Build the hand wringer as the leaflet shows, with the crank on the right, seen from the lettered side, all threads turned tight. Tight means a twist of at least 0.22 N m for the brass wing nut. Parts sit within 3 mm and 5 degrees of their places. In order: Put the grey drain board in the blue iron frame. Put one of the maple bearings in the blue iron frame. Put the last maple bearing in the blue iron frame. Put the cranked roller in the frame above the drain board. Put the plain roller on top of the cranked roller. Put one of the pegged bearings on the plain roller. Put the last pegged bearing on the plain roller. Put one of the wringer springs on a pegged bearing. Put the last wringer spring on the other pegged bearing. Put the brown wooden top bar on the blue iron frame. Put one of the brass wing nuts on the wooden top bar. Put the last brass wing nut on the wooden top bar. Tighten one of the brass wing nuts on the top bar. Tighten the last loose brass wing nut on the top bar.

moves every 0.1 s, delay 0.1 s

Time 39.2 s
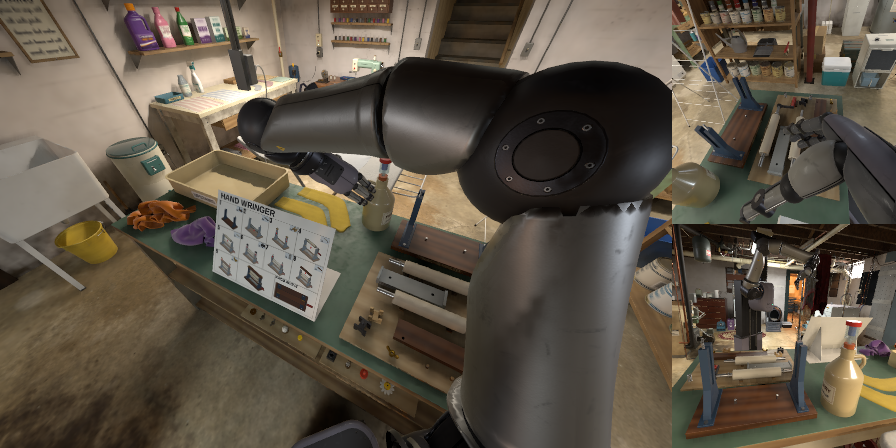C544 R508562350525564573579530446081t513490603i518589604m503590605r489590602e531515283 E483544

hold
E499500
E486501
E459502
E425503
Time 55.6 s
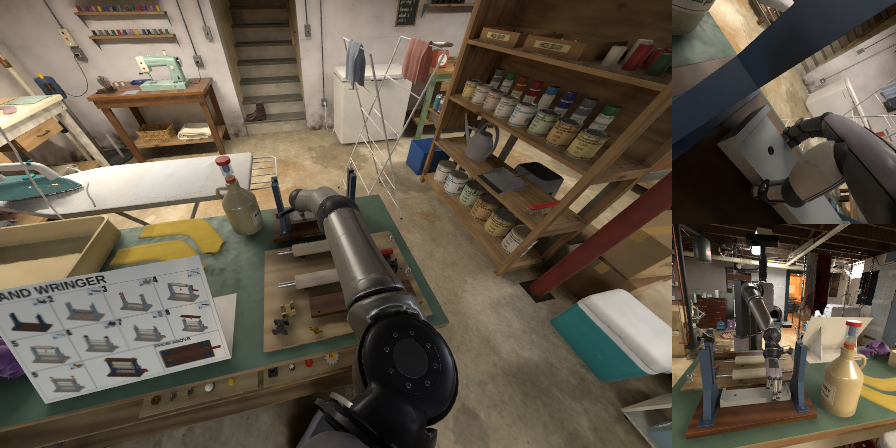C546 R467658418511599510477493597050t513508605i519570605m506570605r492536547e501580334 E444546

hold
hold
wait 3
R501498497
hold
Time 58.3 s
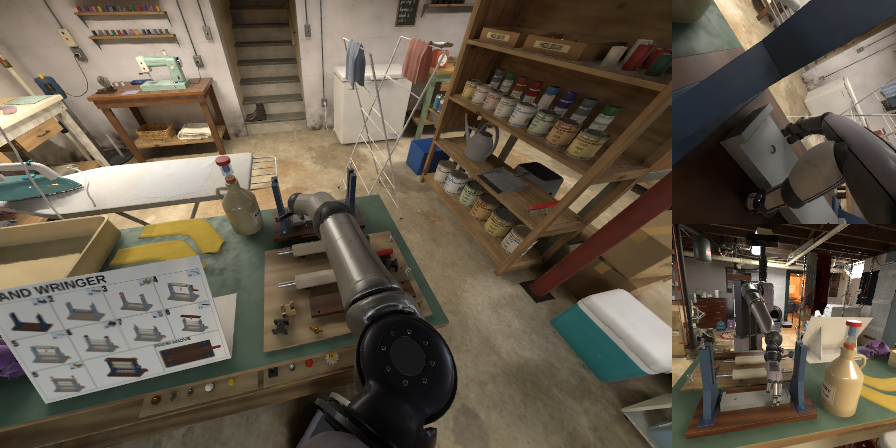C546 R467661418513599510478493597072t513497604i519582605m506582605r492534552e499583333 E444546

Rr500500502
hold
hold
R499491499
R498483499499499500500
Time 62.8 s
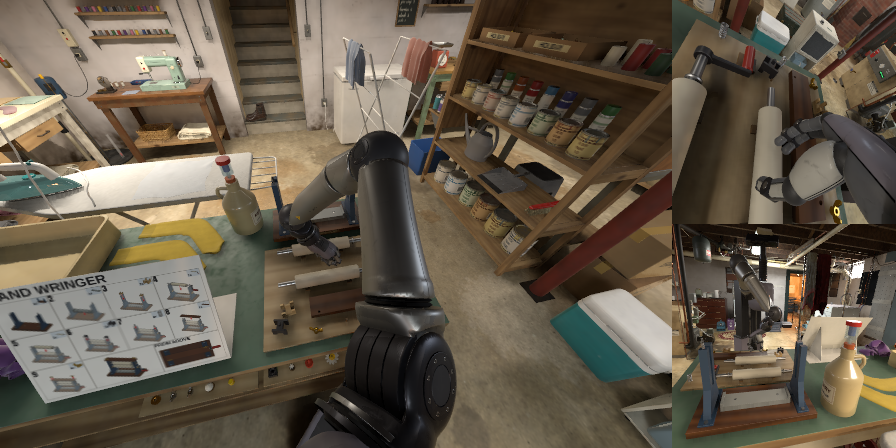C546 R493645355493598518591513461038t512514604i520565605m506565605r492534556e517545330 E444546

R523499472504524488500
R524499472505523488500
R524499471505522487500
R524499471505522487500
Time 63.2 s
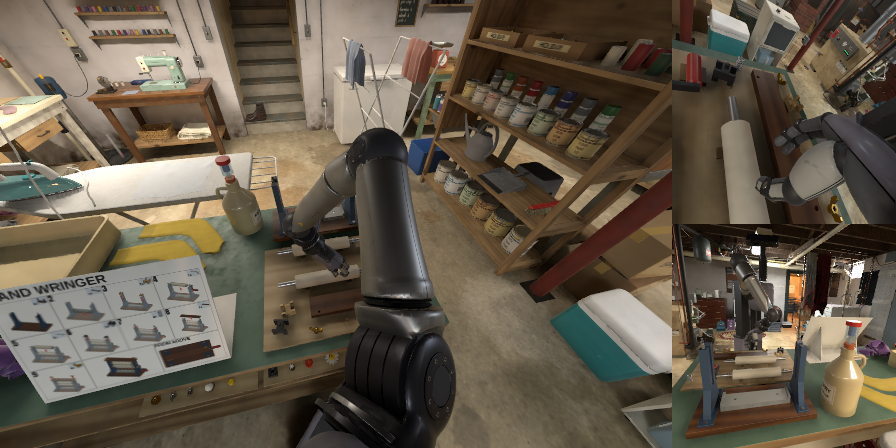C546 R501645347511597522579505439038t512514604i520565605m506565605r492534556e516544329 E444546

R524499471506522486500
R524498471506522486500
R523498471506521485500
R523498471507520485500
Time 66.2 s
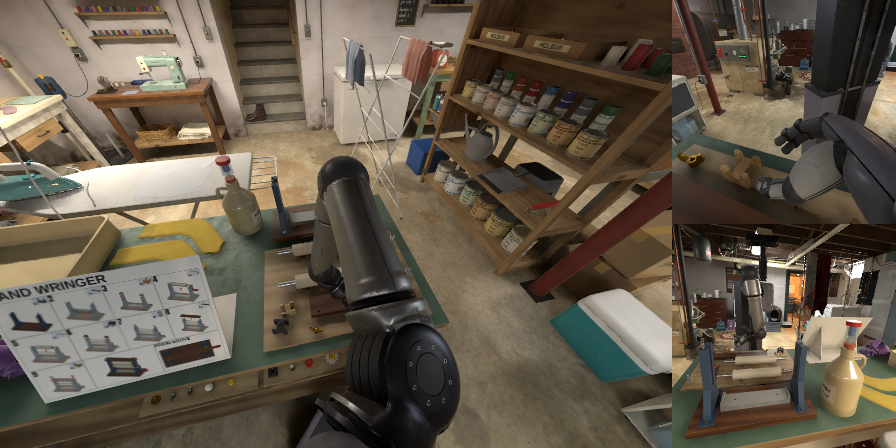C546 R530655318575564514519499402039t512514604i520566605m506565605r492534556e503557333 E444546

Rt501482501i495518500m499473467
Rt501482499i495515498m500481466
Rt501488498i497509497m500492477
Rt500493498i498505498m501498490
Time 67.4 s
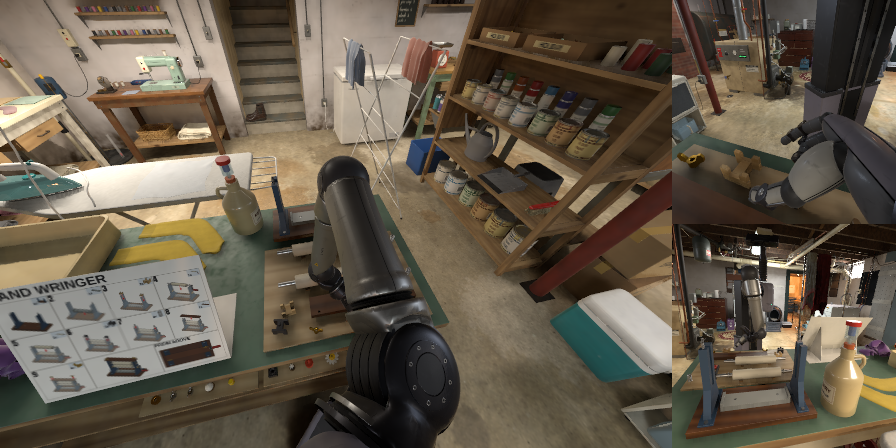C546 R530655318575564514519499402036t513505605i513572606m505537563r492534556e503557333 E444546

Rt500509500i500493500m500500498r500500498
Rt500503500i500497500m500500499r500499500
Ri500497500m500500501r500500501
Rt500502500i500497500m500500501r500500501
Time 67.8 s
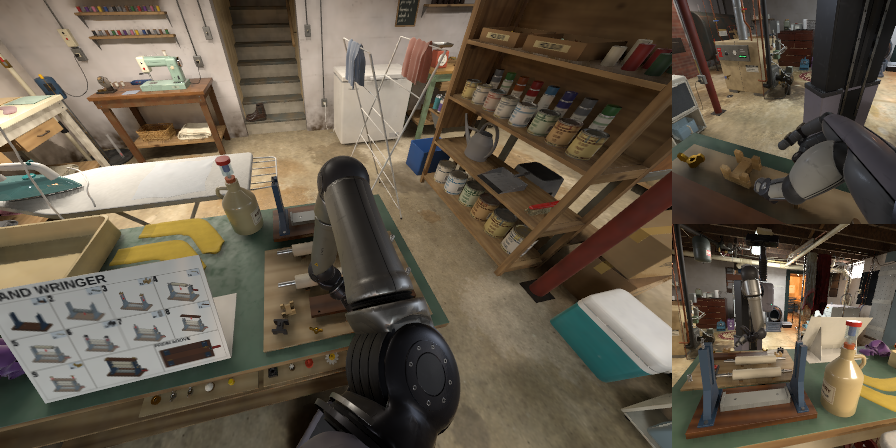C546 R530655318575564514519499402025t513513605i513565606m505537562r492533556e503557333 E444546

R504503499t500501500i500501500
R510509500
R516514500i500501500
R519517501
R519516502
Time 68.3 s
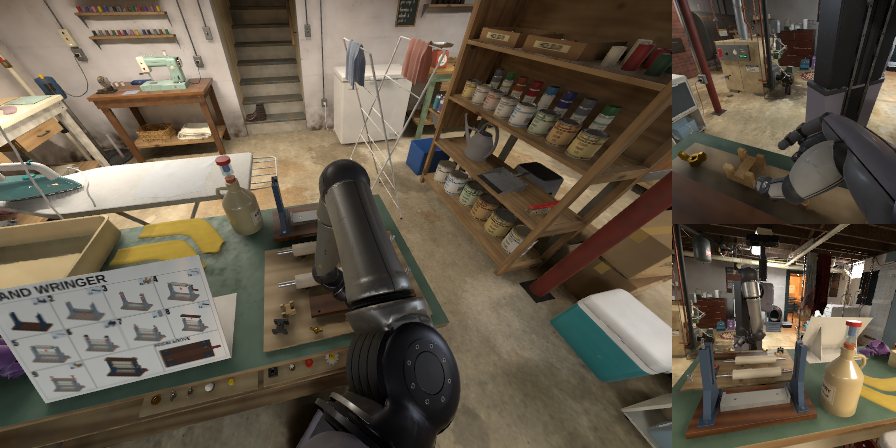C546 R533658318576564514519499402025t513514605i513565606m505537562r492534556e504559333 E444546

R517515502
R514511501t500505500i500495500
R509508501
Rt500505500i500495500
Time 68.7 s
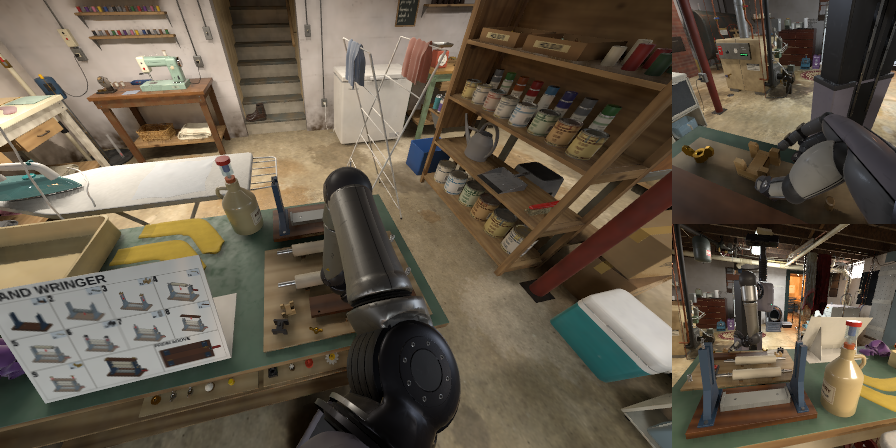C546 R538663319576564514519499402022t513515605i513563606m505537562r492534556e505563334 E444546

Rt500505500i500494500
Rt500505500i500499500
Rt500504499i500495499
Rt500509497i501489497m500500497r500500498
Rt501513496i502484495
Ri502485496r500500497
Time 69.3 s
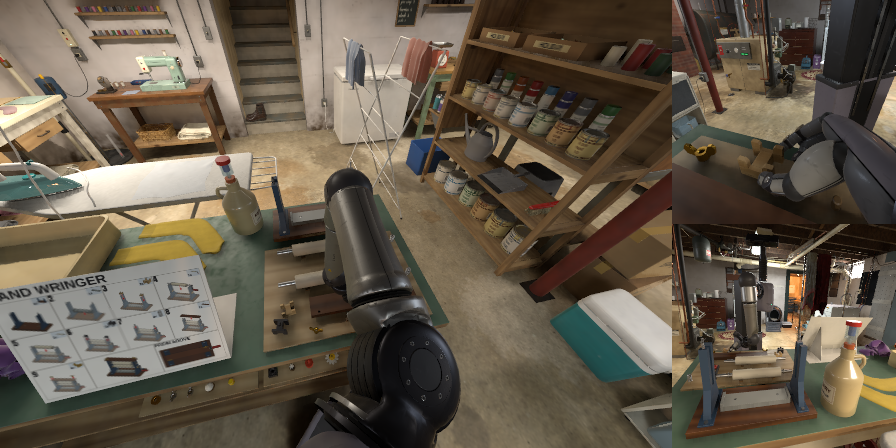C546 R539663319575564514519499402016t513519604i513559605m505537561r492534555e506564335 E444546

Rt501514497m500500497
Rt501515497r500500498
R500496499m500500497r500500498
R500489499e499489498
R500480499m500500497r500500498
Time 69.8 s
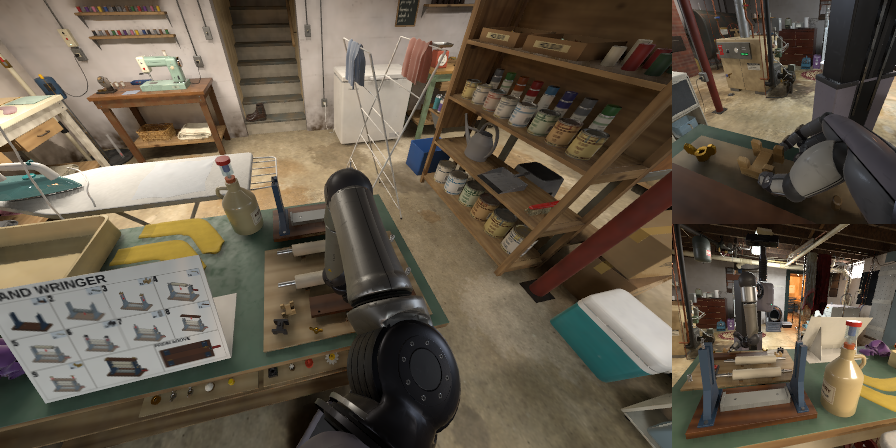C546 R539663319575564514519499402016t513519604i513559605m505537557r492534552e506564335 E444546

R499471500
R499461503500499500500m500500498r500500498
R498452509500496500500
R496446518500492500500m500501498r500501498
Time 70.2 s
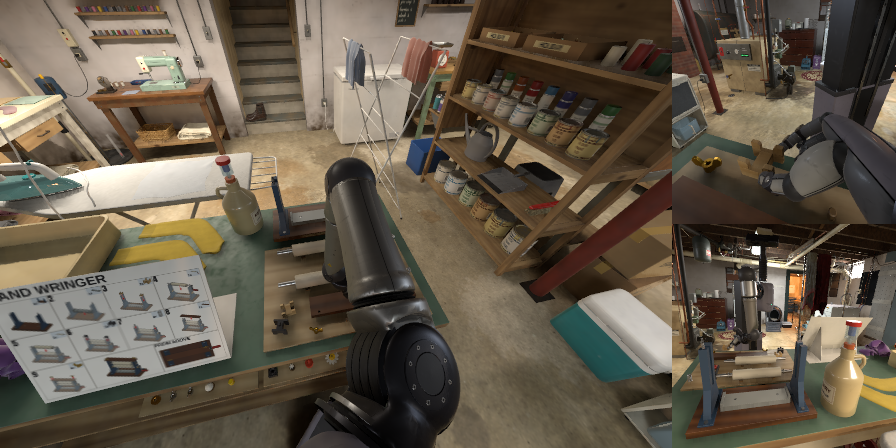C546 R539656319575564514519500402016t513519604i513559605m505537555r492534550e506557333 E444546

R494444526501486500500
R492446534501482499500
R491449540501478499500
R491454544500476499500r500501499
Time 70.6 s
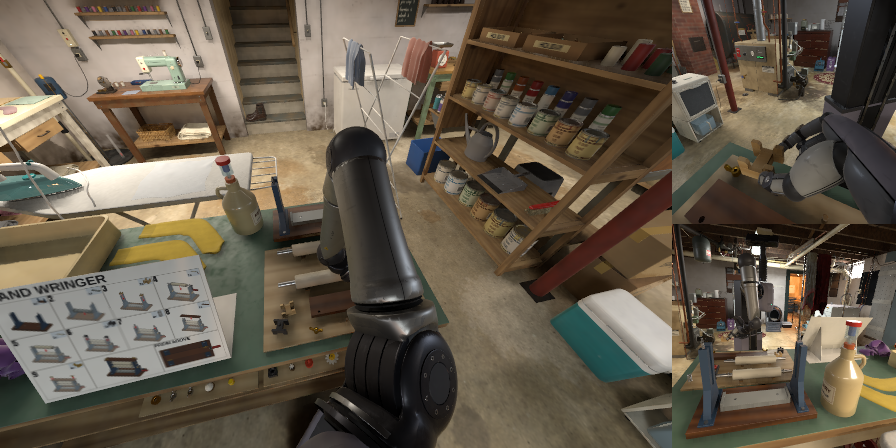C546 R537639327572565523531500405016t513519604i513559605m505538553r492535548e507541327 E444546

R490460546500475499500
R490464547500474499500
R490468547501474499500
R490471547501474499500
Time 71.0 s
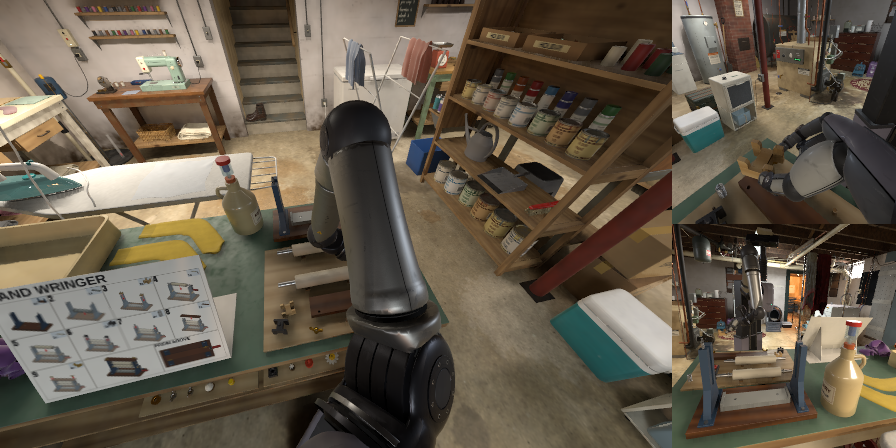C546 R534626342564565541554500416016t513519604i513559605m505538553r492536547e506531320 E444546

R490474546501474500500
R490476546500474500500
R491478547500474500500
R491479547500474500500
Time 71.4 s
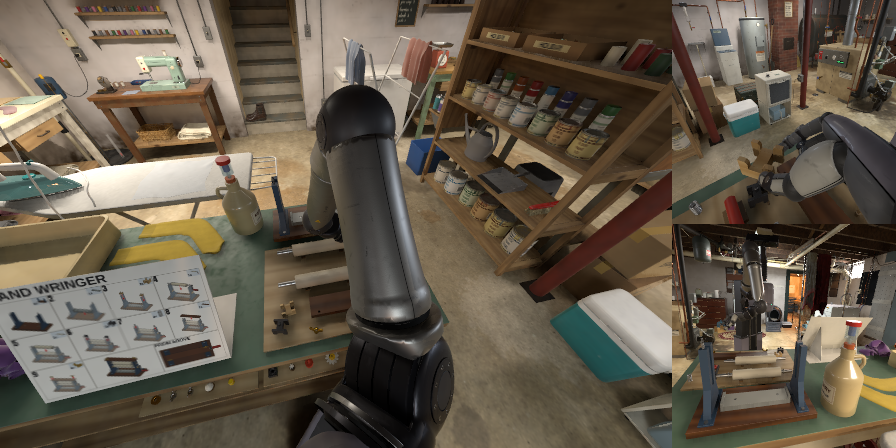C546 R530618357550565558576500435016t513519604i513559605m505538553r492536547e506527316 E444546

R491480548501474500500
R490481549501474500500
R490482549501474500500
R490483551501474500500
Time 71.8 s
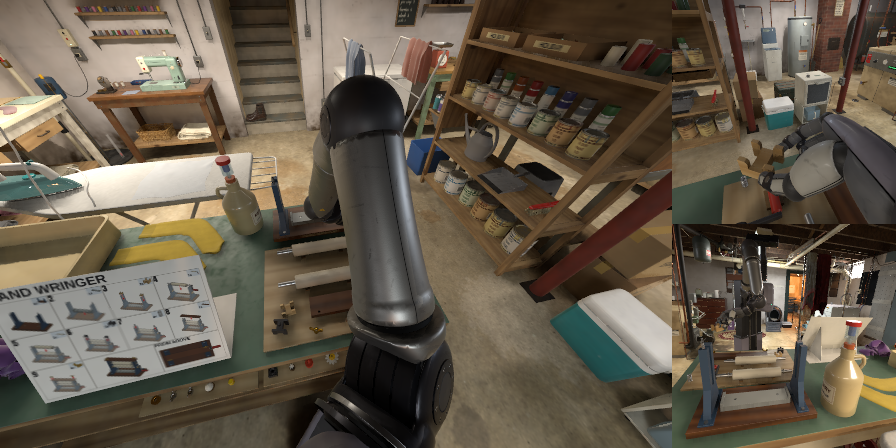C546 R527612373532565569591501458016t513519604i513559605m505538553r492536547e507524314 E444546

R490484553501474500500
R490485556501474500500
R489486560500474500500
R488487563500474500500
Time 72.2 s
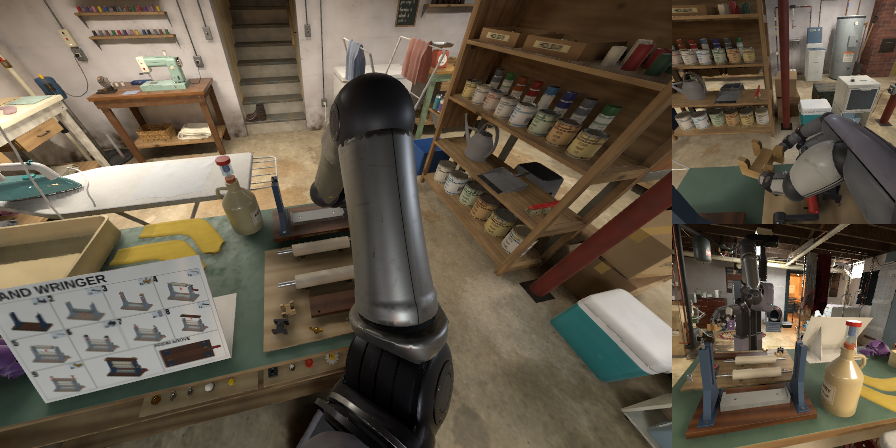C546 R523607390511564576599501485016t513519604i513559605m505538553r492536547e510524314 E444546

R487489565500475500500
R488492563501479500500
R489497557501486500500
R491502547501491500500
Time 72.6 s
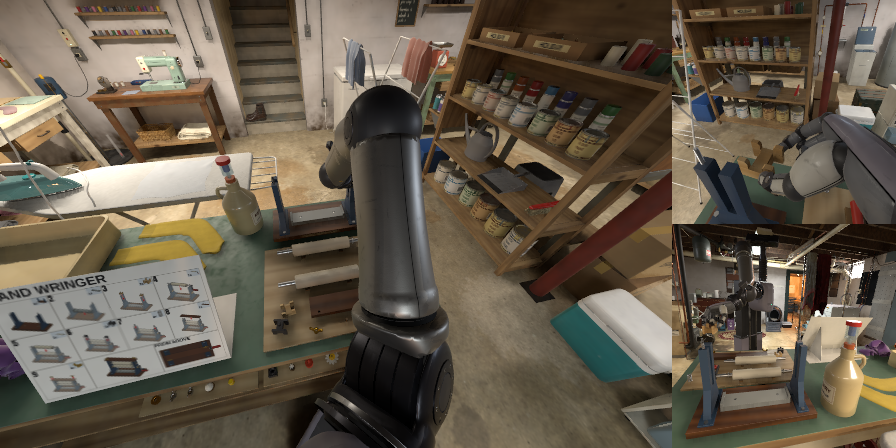C546 R518604410491565576599501511016t513519604i513559605m505538553r492536547e514529319 E444546

R492508536
R495510524
hold
hold
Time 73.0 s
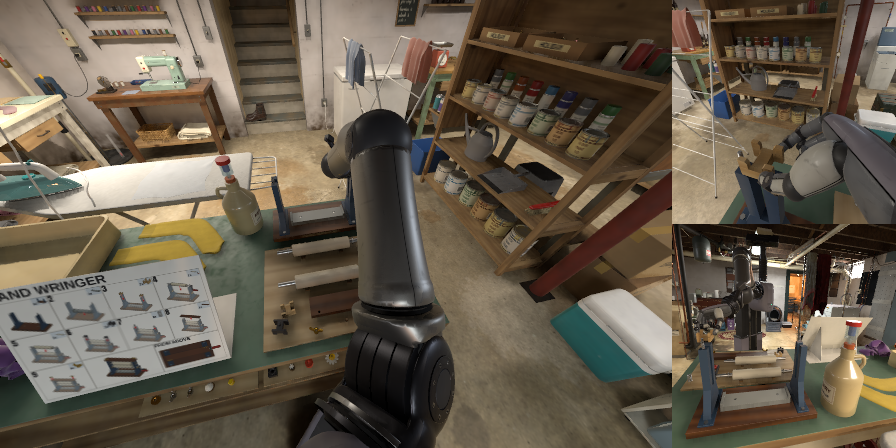C546 R515605423485565575598500519016t513519604i513559605m505538553r492536547e514537325 E444546

hold
hold
hold
R499503499501500501500
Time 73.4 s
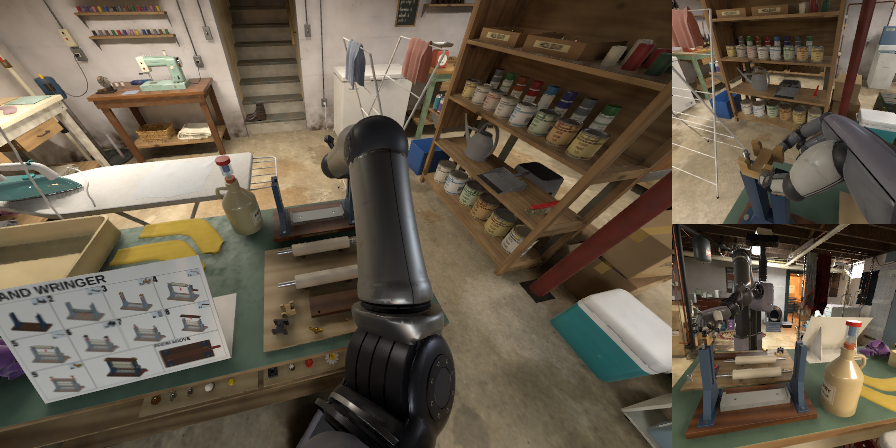C546 R515606425485564575598500519016t513519604i513559605m505538553r492536547e514539326 E444546

R499506499
R499508499
R499508499
R499507499
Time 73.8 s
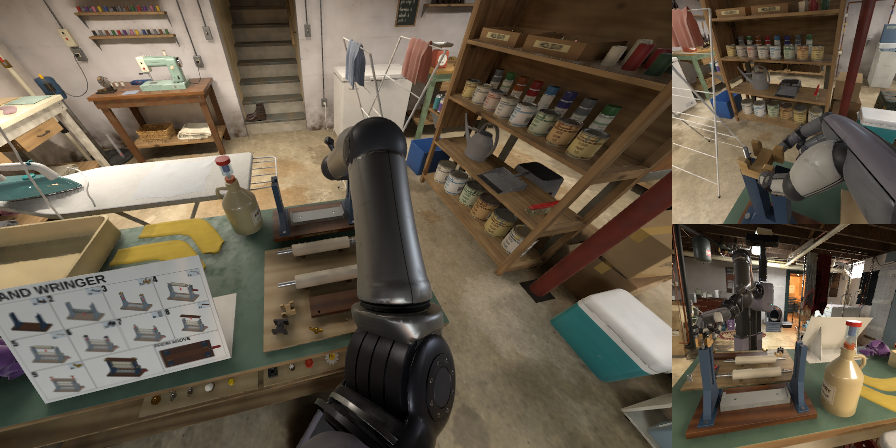C546 R515608425485564576598501519016t513519604i513559605m505538553r492536547e514539327 E444546

R500506498
hold
hold
hold
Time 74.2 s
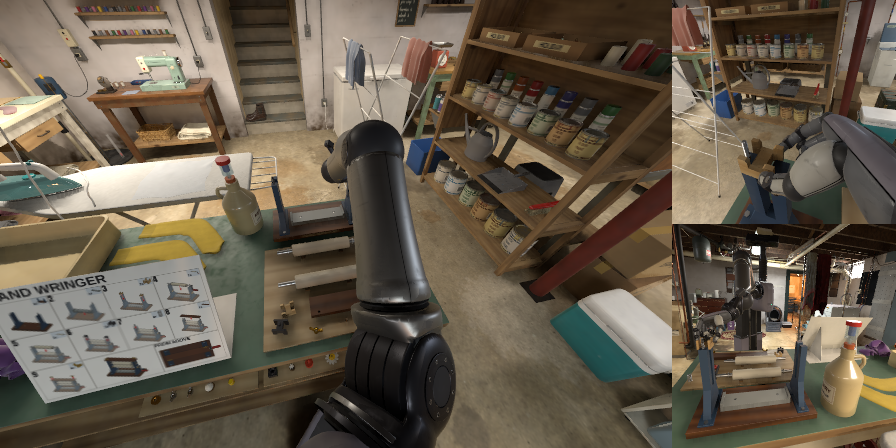C546 R515610425485563576598501519016t513519604i513559605m505538553r492536547e513540327 E444546

hold
hold
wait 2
Rt502514497r500501500
hold
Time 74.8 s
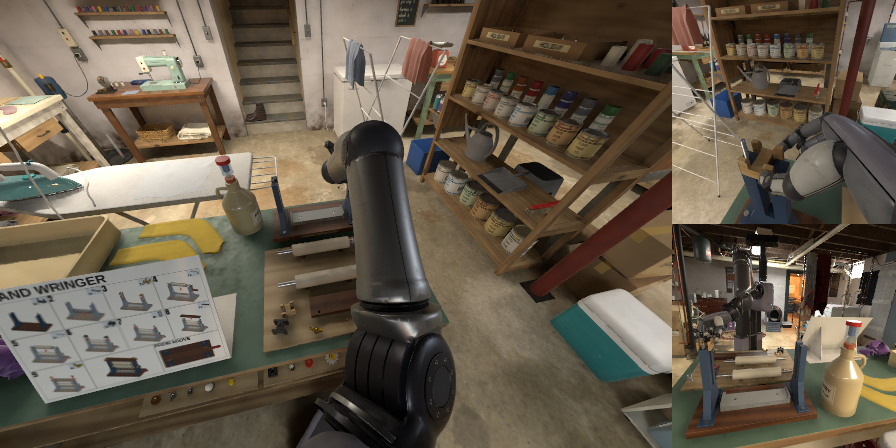C546 R515610425485564576598501519016t513519604i513559605m505538553r492536547e513541327 E444546

hold
R500506498
R500514498
R500527498
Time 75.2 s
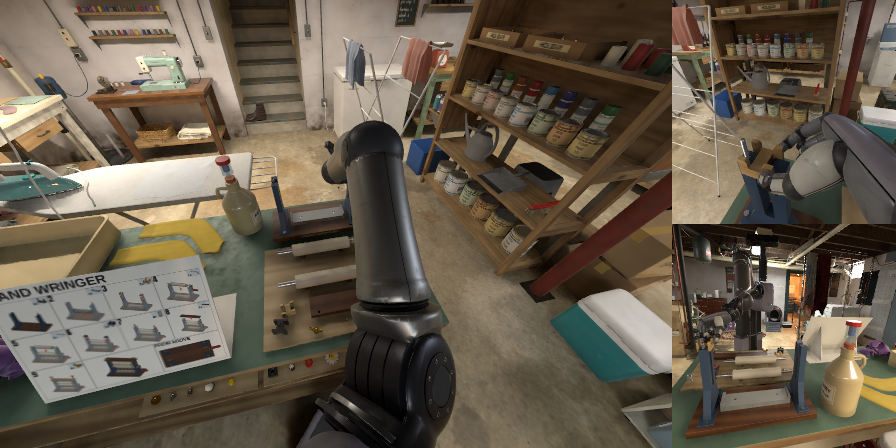C546 R515611425485564576598501519016t513519604i513559605m505538553r492537547e513541328 E444546

R499536499e489523510
R499544499
R499547499
R500545498
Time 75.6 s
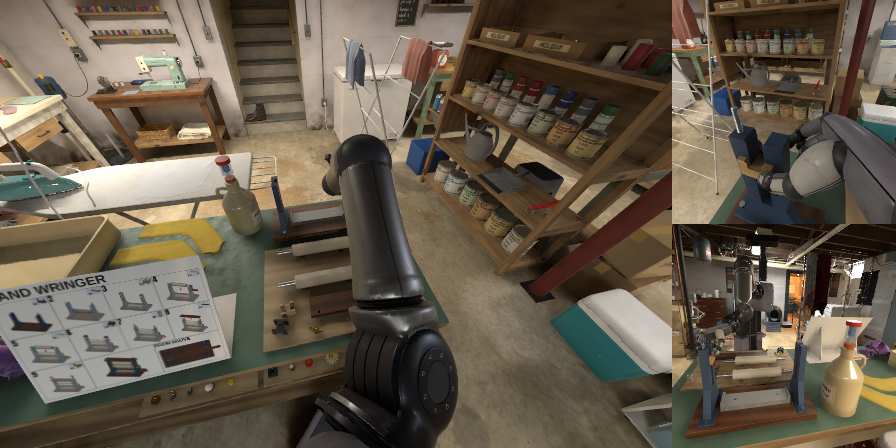C546 R515623425485564576598501519016t513519604i513559605m505538553r492537547e510547330 E444546

R500539498
R500531498
R500523498
R500517498
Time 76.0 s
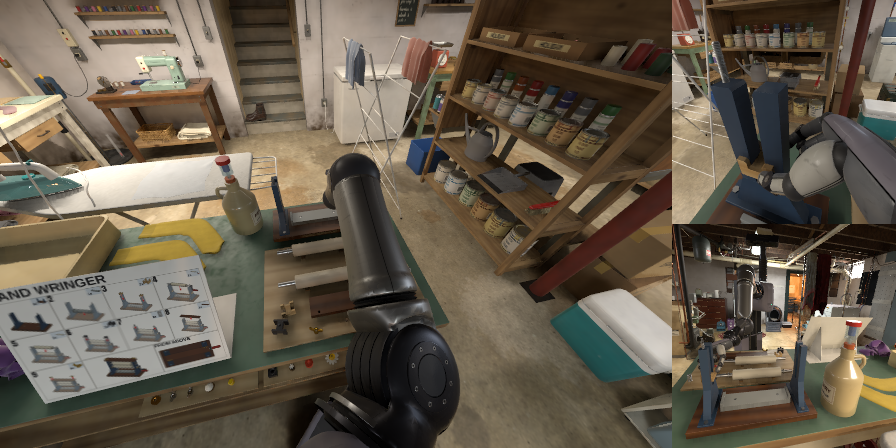C546 R515635425485564576598501519016t513519604i513559605m505538553r492537547e508556333 E444546

R500512499
R500507499
R500503499t501511498i501490498
Rt500504499i500497499
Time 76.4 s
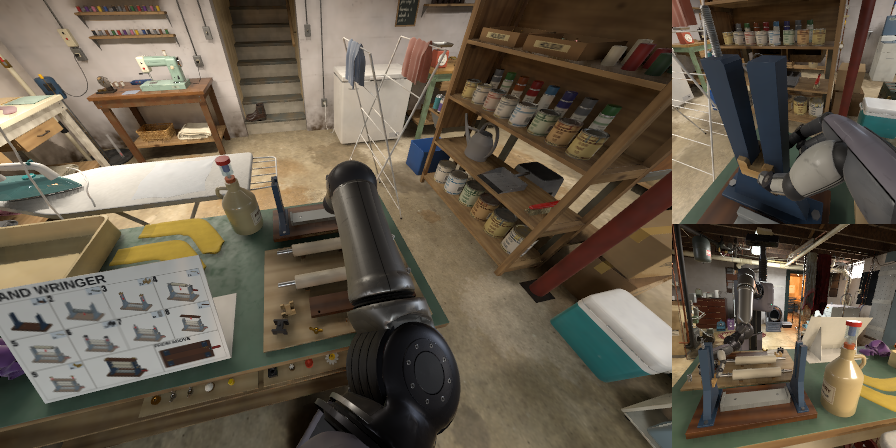C546 R515639425485564576598501519016t513519604i513559605m505538553r492537547e507560334 E444546

Rt500499500i500501500
Rt500498500i500502500
Rt500497500i500503500
Rt500496500i500504500
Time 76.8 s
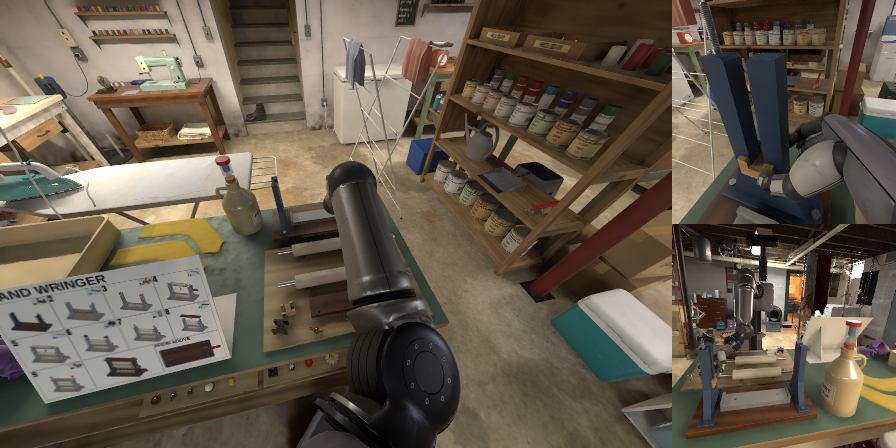C546 R515639425485564576598501519019t513517605i513561605m505538553r492537547e507560334 E444546

Rt500493500i500506500m500499504r500498503
Rt500495500m500500505r500497505
Rm500500506r500498505
Rm500500505r500499505
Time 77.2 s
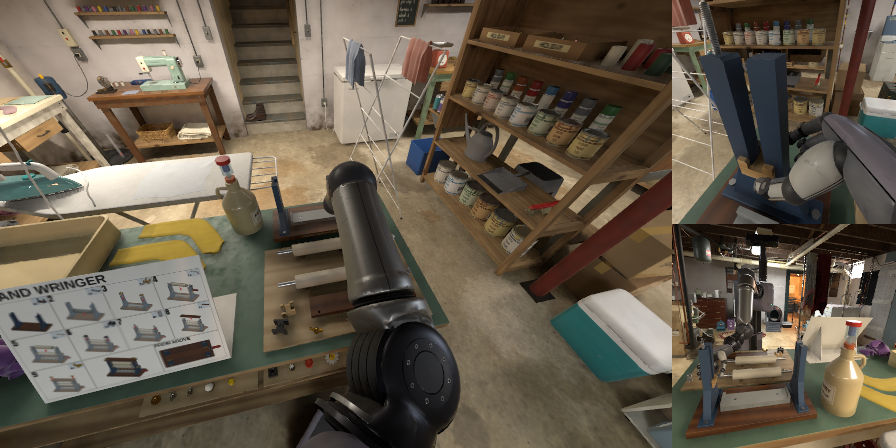C546 R515639425485564576598501519027t513512605i513567605m505537556r492534550e507560334 E444546

Rm500500504r500500504
Rm500499503
hold
Rm500500501
Rm500500501
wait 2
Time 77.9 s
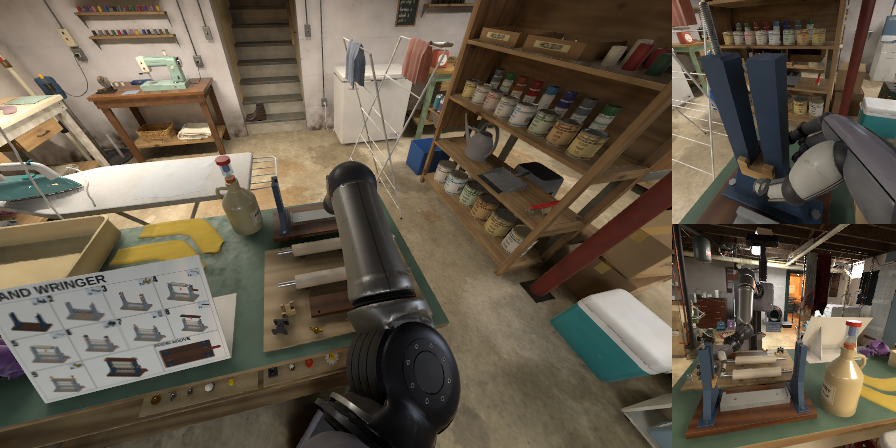C546 R515639425485564576598501519028t513511604i513567605m505537562r492534555e507560334 E444546

R501495492
R503491485501501500500
R505487477
R506484471501500500500
R507483466500498498500
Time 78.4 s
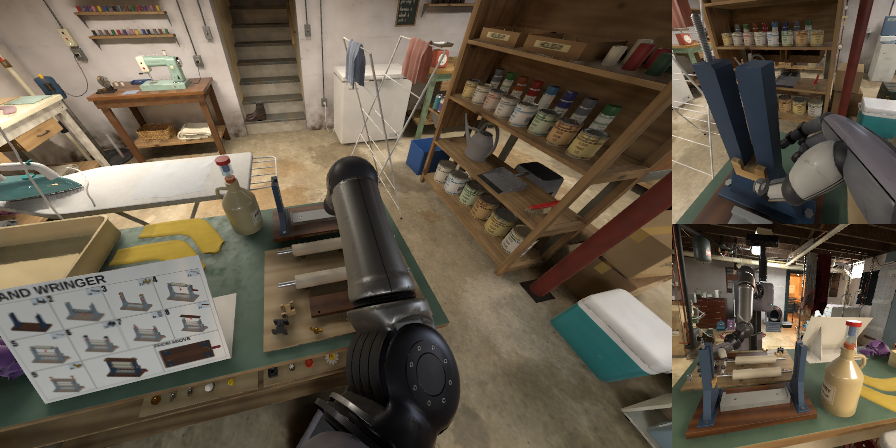C546 R516638421485563576598501519028t513511604i513567605m505536562r492534555e507557333 E444546

R508483464499496495500t500498500i500502500
R506486468499493492500
R505491473498491490500
R502496479498488489500
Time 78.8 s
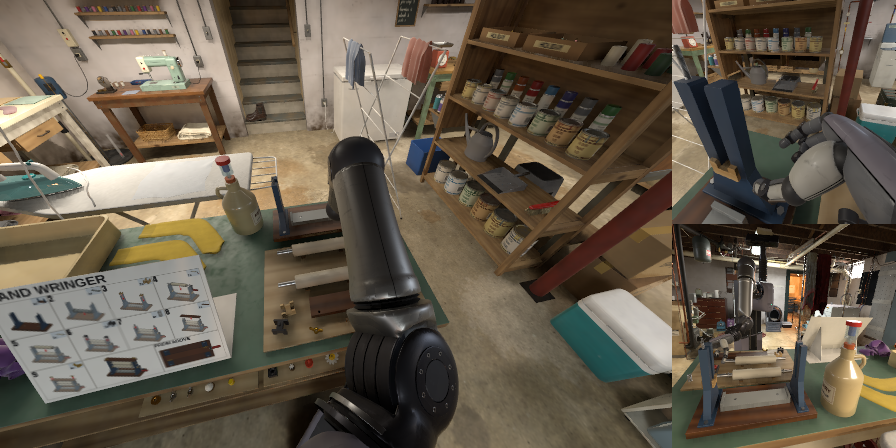C546 R518633411485564575597497522030t513510604i513568605m505536562r492534555e508547330 E444546

R500500482498486488500
R497503483498484487500
R495505482498482486500
R492507481498480487500
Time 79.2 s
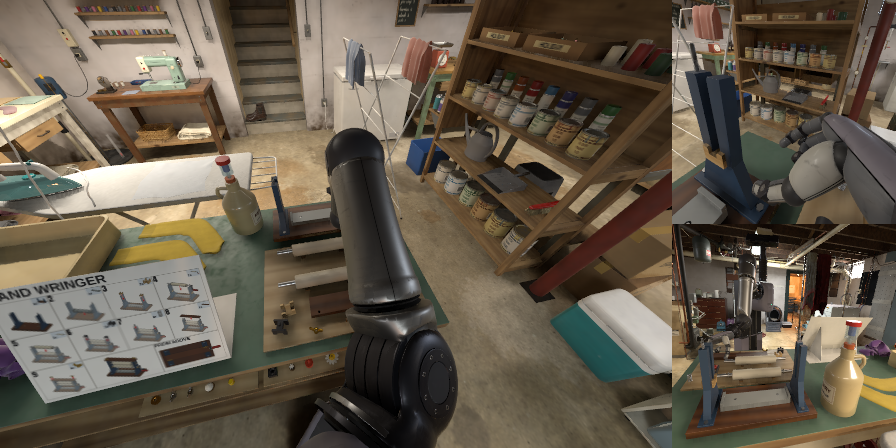C546 R518632405483568572592486536030t513510604i513569605m505536562r492534555e507543328 E444546

R490508480498478487500
R487509478498477489500
R485510476497476490500
R482511474497476491500
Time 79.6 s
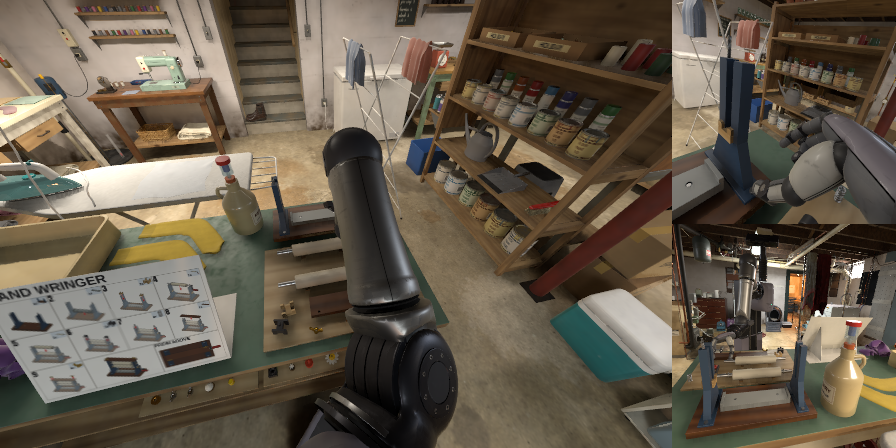C546 R516635399477572566579474556030t513510604i513569605m505536562r492534555e506543328 E444546

R481512472497476493500
R479513470497475495500
R478513468496475496500
R476513465495474498500
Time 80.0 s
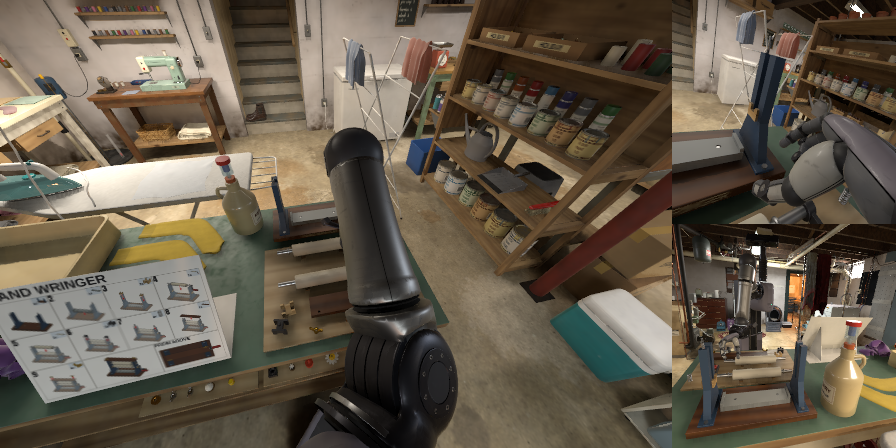C546 R510639391468576556559470575030t513510604i513569605m505536562r492534555e507543328 E444546

R475513462495475499500
R474513459495475501500
R474512456494475502500e503504503
R474512454493475504500e503505503
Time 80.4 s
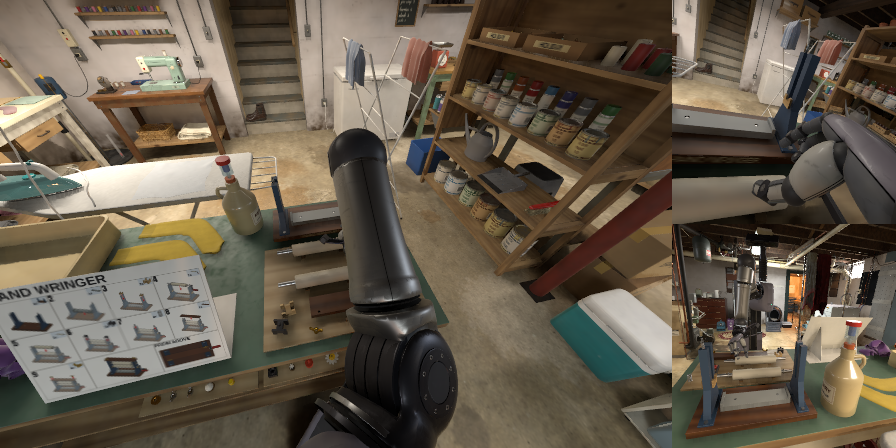C546 R502644379456580542536473589031t513510604i513569605m505536562r492534555e508544329 E444546

R475510451493475505500
R475510449492476507500
R475508447492476508500
R476507445491477509500
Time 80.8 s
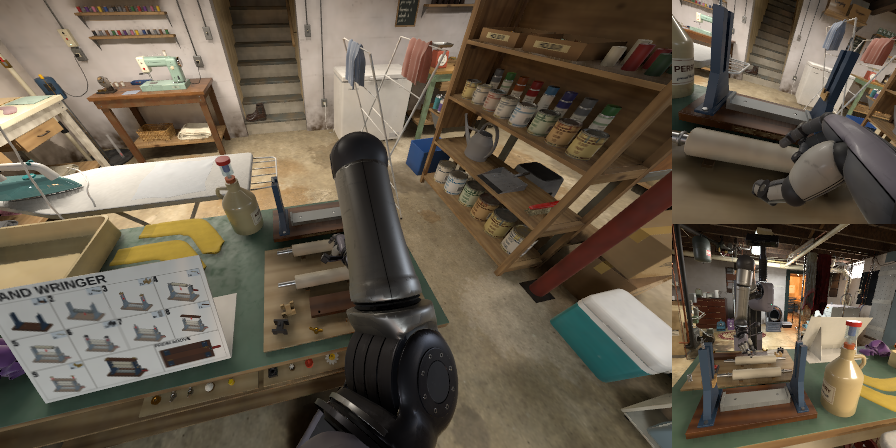C546 R493647364444580522512481598031t513510604i513569605m505536562r492534555e509546330 E444546

R476506444491478510500
R477506444490479510500
R478506445490480511500
R480507450490482510500
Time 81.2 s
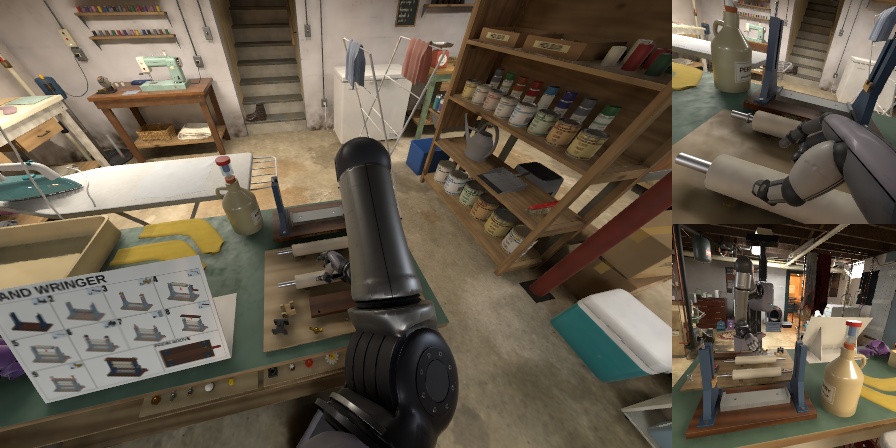C546 R486650346434575500489491599031t513510604i513569605m505536562r492534555e511549331 E444546

R482509456491485509500
R484513466493489507500
R487515476496493505500
R491512486498496503500
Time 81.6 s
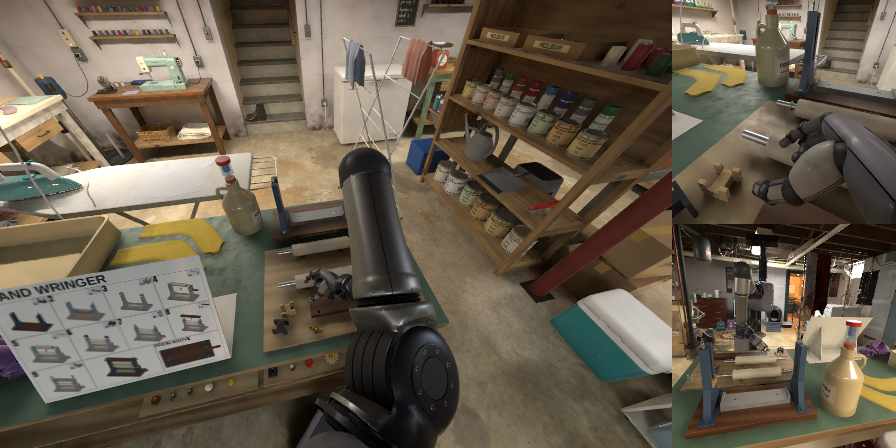C546 R480652331428567481473499596031t513510604i513569605m505536562r492534555e512554333 E444546

R495507493499498502500
hold
hold
hold
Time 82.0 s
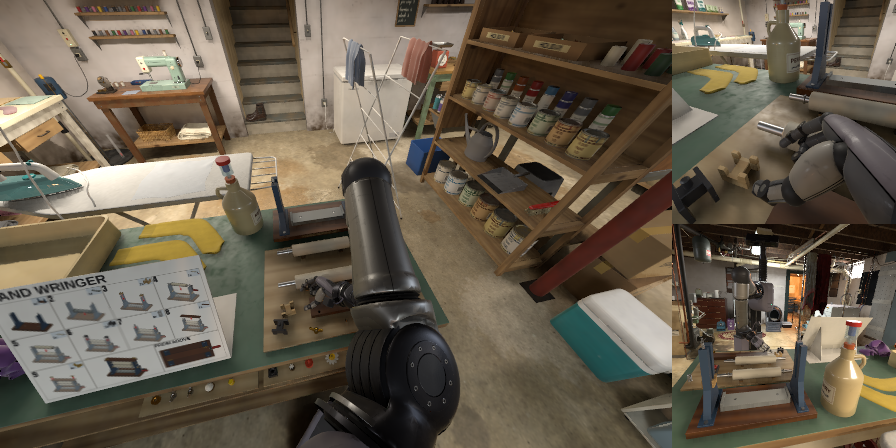C546 R477655328427564477469500595031t513510604i513569605m505536562r492534555e513559335 E444546

hold
hold
R500500499
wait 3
R492506498500499500500t500504500i500497500
R485512497500497500500t500509500i500492500m500500498r500500499
R480516496t500504500i500497500m500500499r500500501
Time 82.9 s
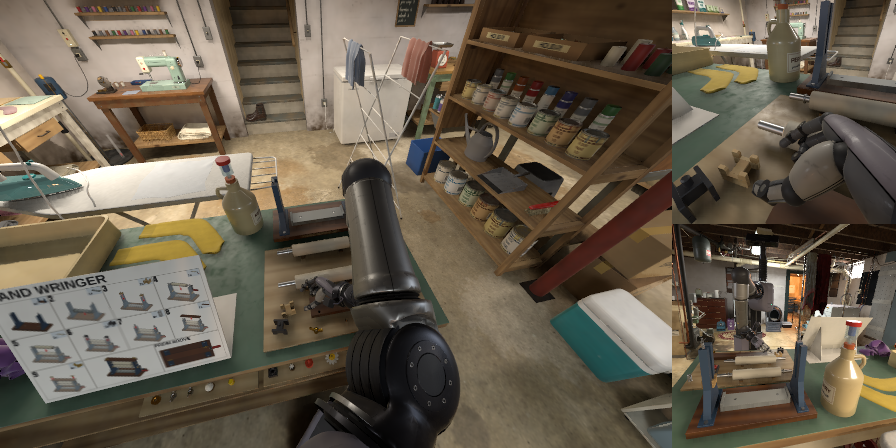C546 R477656328427564477469500595030t513510604i513569605m505536562r492534555e513560335 E444546

R480516495499497499500t500499500i500501500m500500501
R481515494m500500501r500500501
R484513494t500504500i500496500
R488509495t500505500i500495500
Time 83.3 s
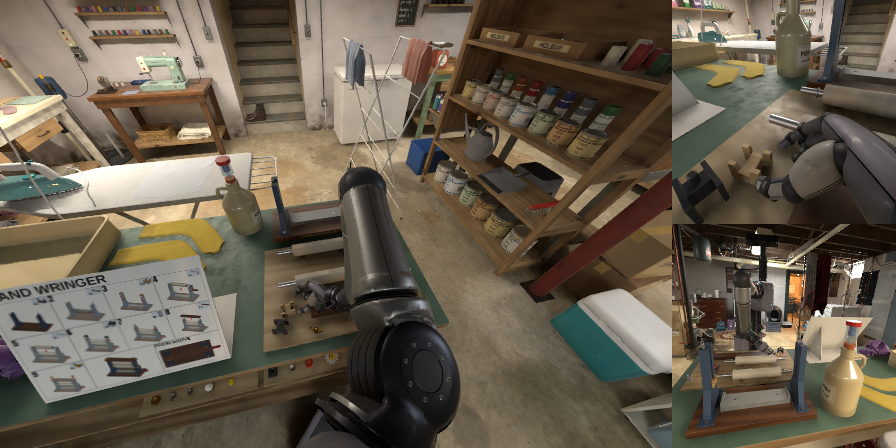C546 R471661326428564474466500594026t513513605i513566605m505536562r492534556e512564336 E444546

R493505497
Rt500505500i500495500
hold
Rt500504500i500495500
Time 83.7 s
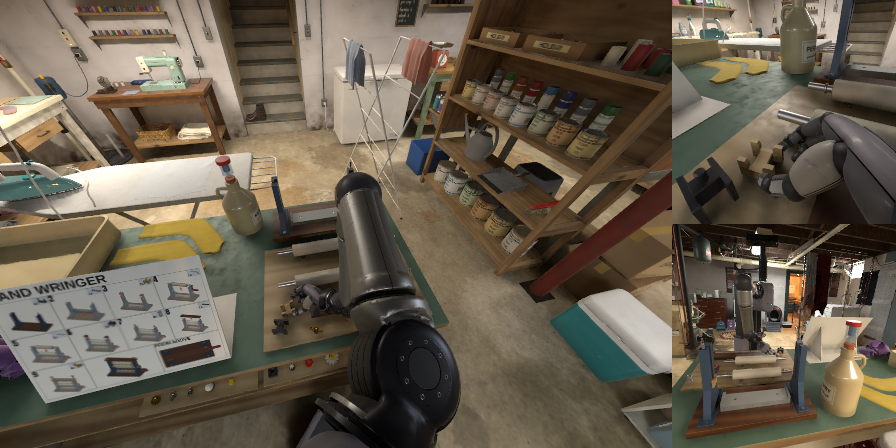C546 R468664325428564473466501594019t513518605i513561605m505536562r492534556e510567336 E444546

Rt500503499i500497499
Rt500508498i501492498m500500498r500500498
Rt501514496i502487496m500500497
Rr500500497
Rt501514497i502486497m500500497
Rm500500497r500500498
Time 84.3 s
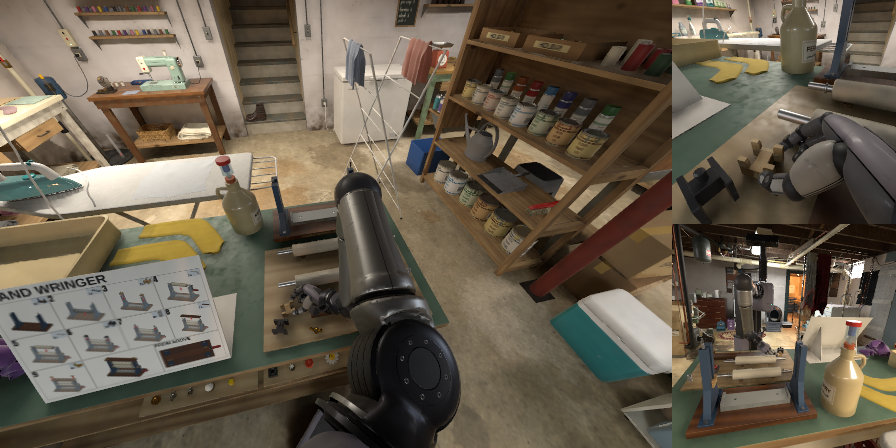C546 R468664325428565473466501594015t513520604i513559605m505537560r492534554e510567336 E444546

Rr500500498
R499499499i501486497m500500497r500500498
R499493499
R499486499m500500498r500500498
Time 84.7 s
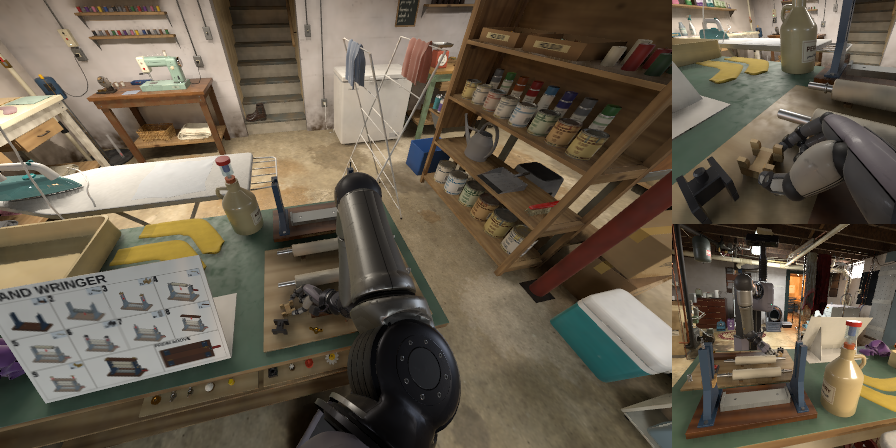C546 R468664325428565473466501594015t513520604i514559605m505537557r492534551e510567336 E444546

R500476500m500500498r500500498
R499468501501500500500
R497461505503501501500m500501498r500501498
R495456511504503501500
